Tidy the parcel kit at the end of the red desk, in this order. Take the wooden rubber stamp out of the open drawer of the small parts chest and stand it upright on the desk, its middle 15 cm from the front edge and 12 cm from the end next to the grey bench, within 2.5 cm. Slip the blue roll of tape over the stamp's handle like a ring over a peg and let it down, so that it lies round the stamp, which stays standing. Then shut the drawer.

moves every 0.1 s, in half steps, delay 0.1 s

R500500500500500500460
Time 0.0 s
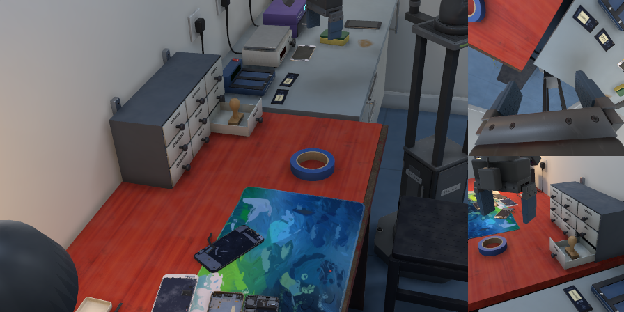C533 R550650621500600500457500590094

R490506497499502504460
R476516495499508510460
R455528491498514516500
R437540486498520522500
R426548483496524528465
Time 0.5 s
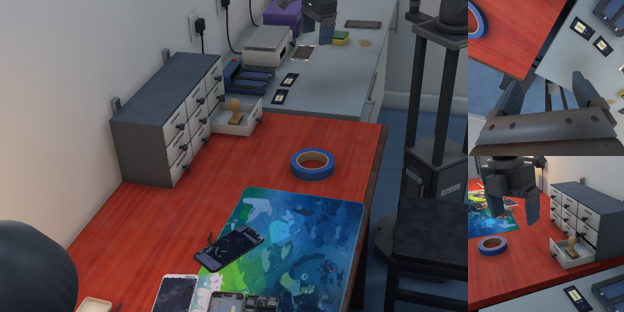C533 R541655619489599499466497594076

R422550482498524530500
R421550484497524532500
R419550483495524532500
R419552483496524530500
R418552483496526530500
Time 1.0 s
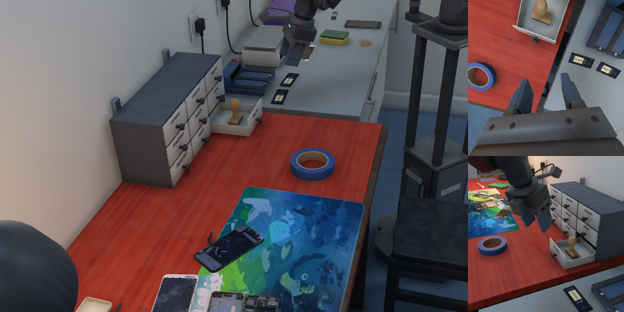C533 R520668615463593501488494599050

R416554482497526532500
R413558486497524532500
R420556490496524530500
R431550495496524530500
R449538498497520526500
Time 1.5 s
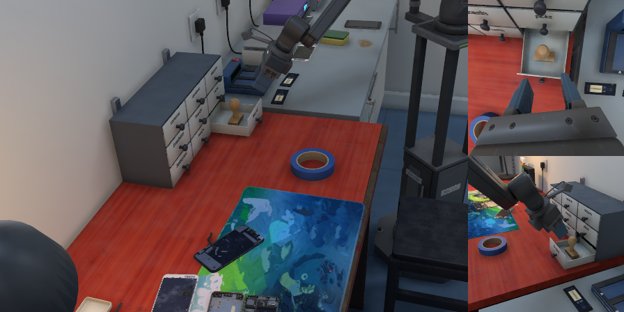C533 R500683611441580510513497599050

R466526501498514520500
R480512503499508512500
hold
hold
hold
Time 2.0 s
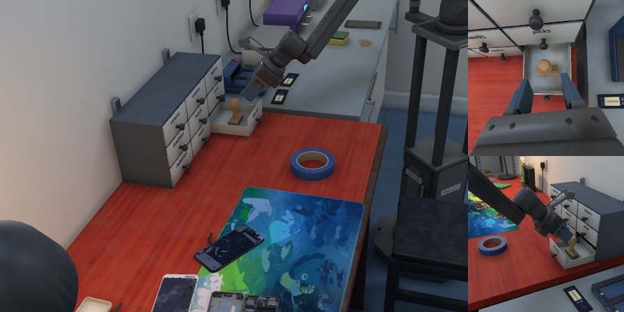C533 R495686612435575513520500598050

R487516501
R474532503
R462548508
R456550508
R460546509
R467534507
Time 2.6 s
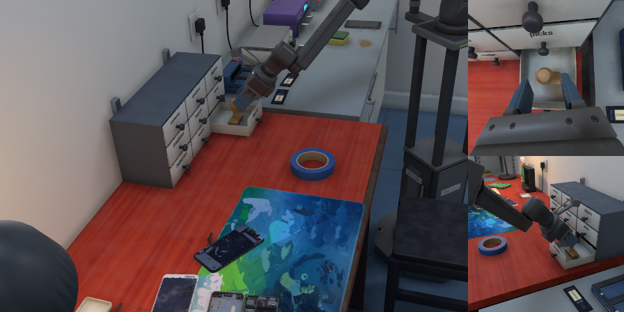C533 R487696613435575513519500598050

R482518503
R494506500
hold
hold
hold
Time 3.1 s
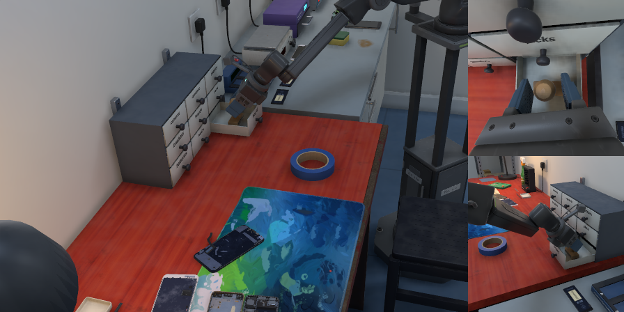C533 R483700613435575513519500598050

R501500498500500500460
R500500500500500500460
R500500500500500500460
hold
R500500500500500500460
R500500500500500500467
hold
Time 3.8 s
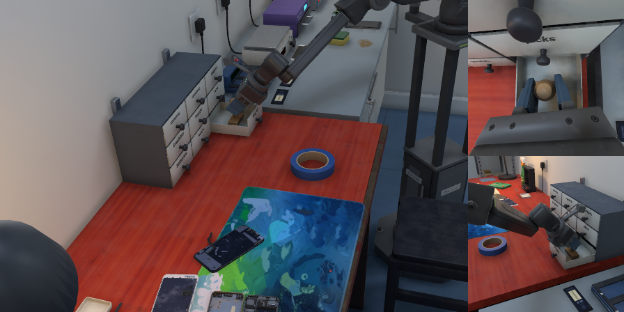C533 R483700613435575513519500598030

hold
R504490499
R509472496
R517444492
R526422489
R543424481
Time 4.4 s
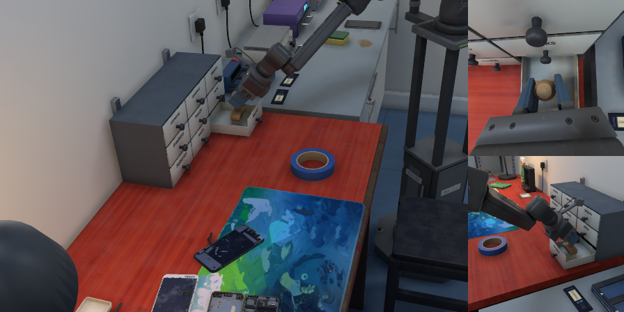C533 R487689612434574513519500598030

R568448467
R587478456
R595496452
R595508450
R596510448
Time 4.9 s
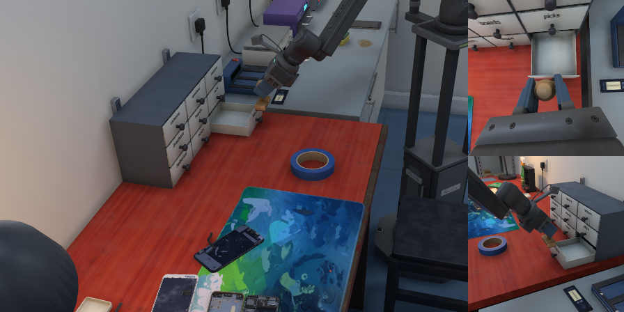C533 R509683601434574513519500598030

R596510448
R596510448
R596512448
R596514448
R588528454
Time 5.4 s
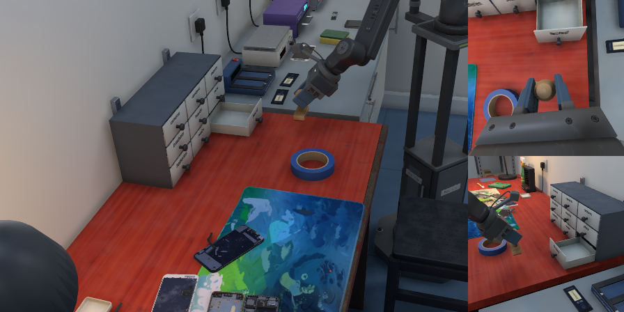C533 R534685588434574513519500598030

R571548462
R546562476
R522560490
R505548497
R500534500
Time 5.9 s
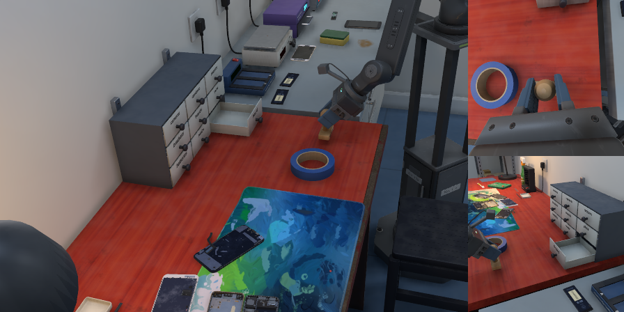C533 R545699583435574513520500598030

R500520500
R500508500
hold
hold
R500504500500500500516
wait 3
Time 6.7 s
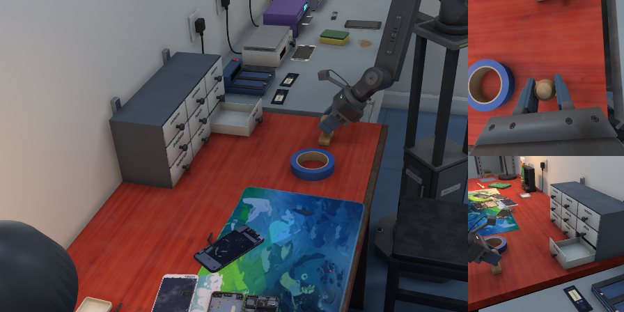C533 R545701583434574513520500598030

hold
hold
R500490500501496498500
R501474498500490494500
R499458496501482490500
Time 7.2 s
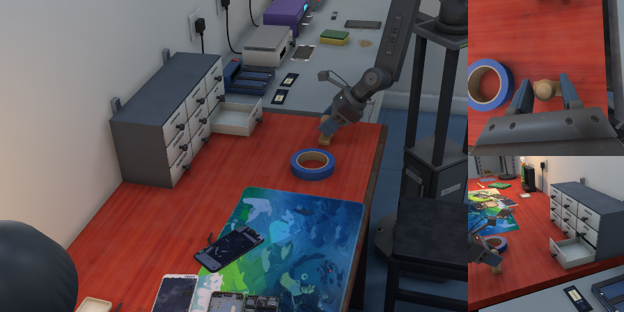C533 R545700583435575512518499598046

R496444493502476486500
R488446484503470482500
R476462468504468480500
R463484454504468480500
R455502446504468480500
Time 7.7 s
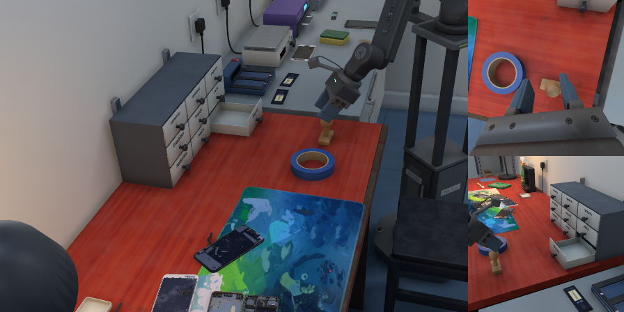C533 R541689578445584499493497600046

R452512443504468480500
R450516442504466480500
R457524446504466480500
R468536458503466482500
R481544472502470484500
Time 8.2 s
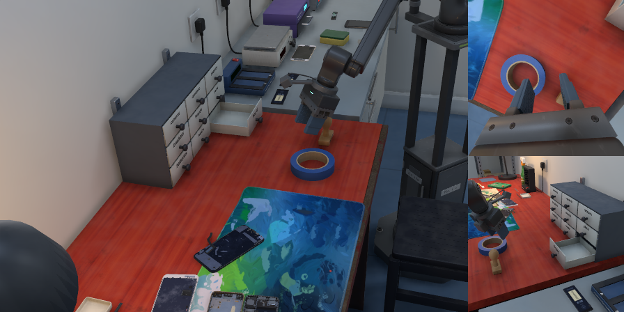C533 R530693563463592488464497593046

R491540487501476488500
R497530495500484492500
R501516498
hold
hold
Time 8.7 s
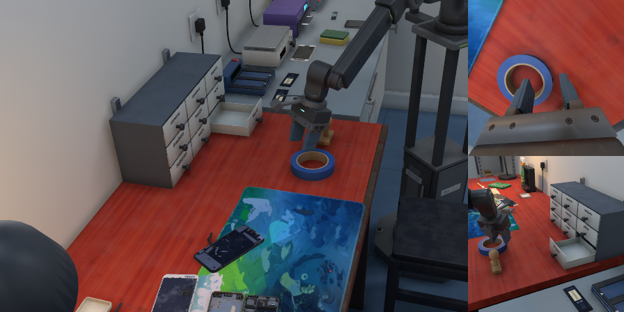C533 R528701560473595485450500587046

hold
R498514499
R499530498
R500538500
R500532500
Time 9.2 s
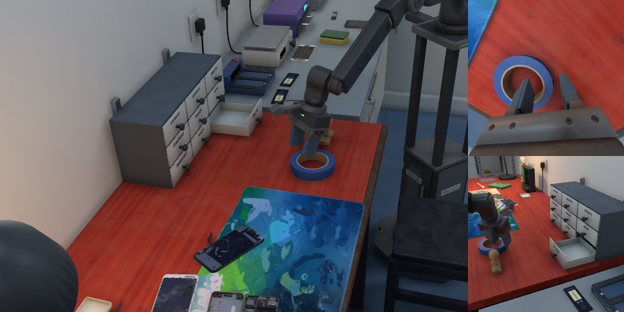C533 R528706560473595485450500587046

R500518500
hold
hold
R500500500500500500460
R500500500500500500460
R500502500500500500460
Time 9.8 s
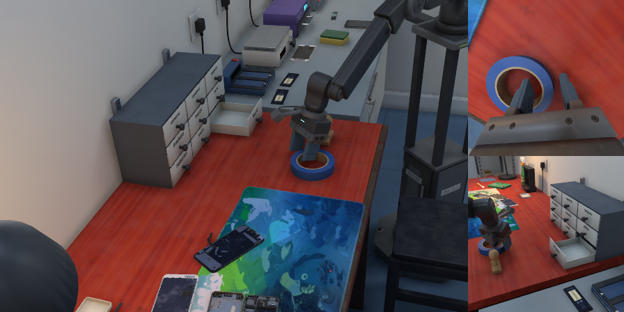C533 R528708560473595485450500587046

hold
R500500500500500500462
hold
hold
hold
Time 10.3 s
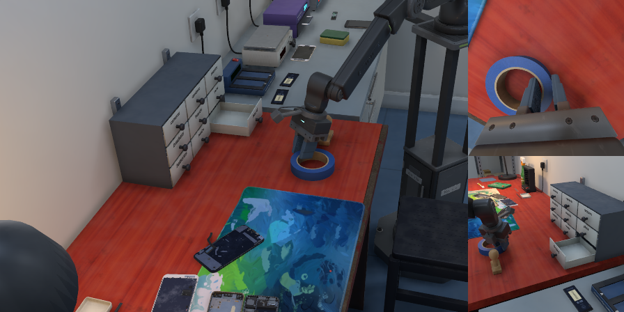C533 R528708560473595485450500587022

R500496500
R501482502500492500500
R503462505500484500500
R504440509500474500500
R506426516500466500500
R509428527501462498500
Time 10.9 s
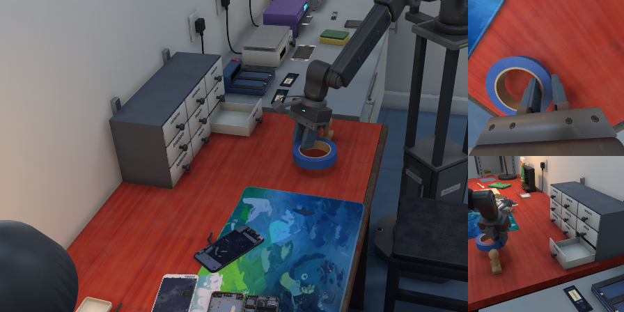C533 R529697562476595480435499576022

R512438539501462498500
R517454549500462500500
R520468560500462500500
R524484569501462498500
R523494573501464498500
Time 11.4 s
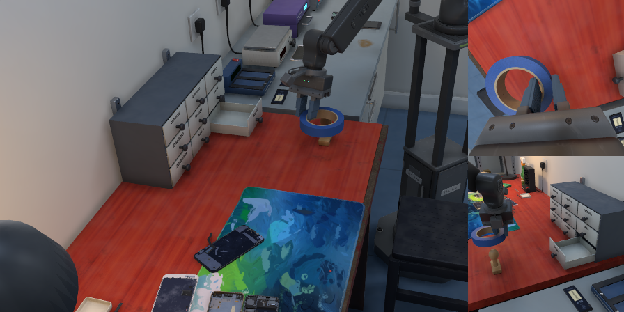C533 R533686576484595473413500550022

R520500562500470500500
R515502544500480500500
R508502523500490500500
hold
hold
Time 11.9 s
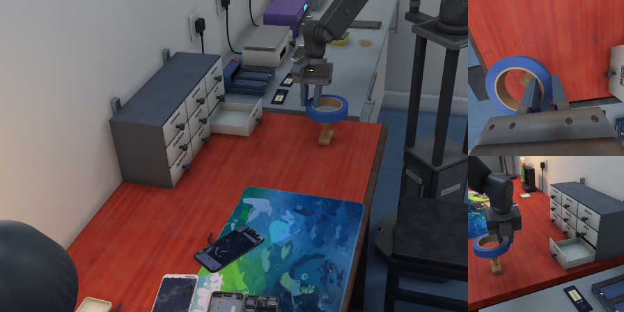C533 R536686586489595471406500535022

hold
R498514499
R498532501
R498554501
R499564502
R499562502
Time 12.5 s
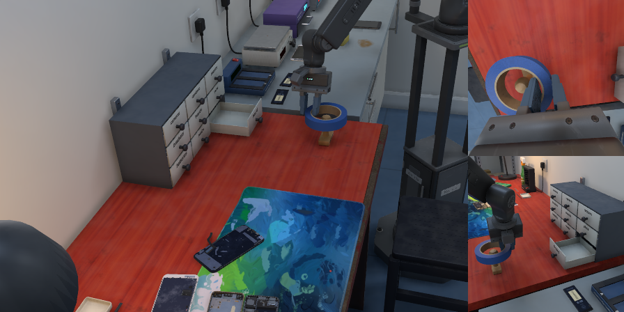C533 R536696586489595471406500535022

R499550502
R500538500
R500530500
R500526500
R500522500
